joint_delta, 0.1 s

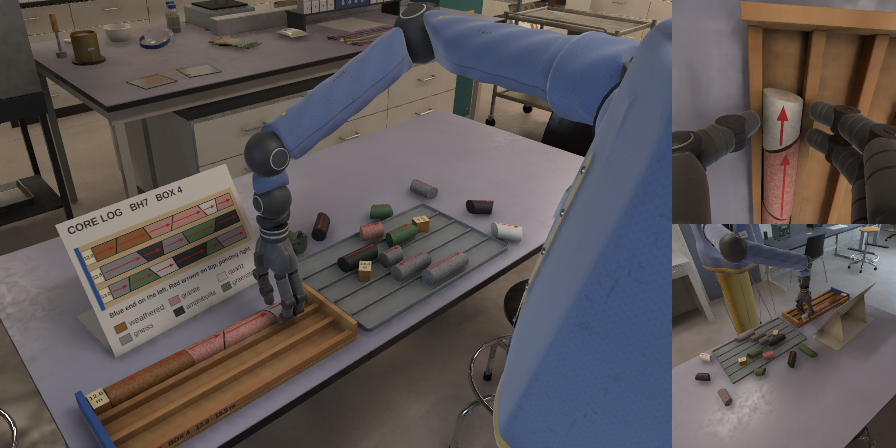R joints 91 35 -115 105 -65 -5 0, 705 -163 55, 0 2 -100, -94 35 1, 47, tips 0 -36 176, 15 34 178, -15 34 178. Torso joints 743. Base. Camera 102 650 857, 42 -75 -51, -87 -49 0

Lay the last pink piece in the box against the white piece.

R516510508514485511505501t500500500i500500500m500500500 B500500500
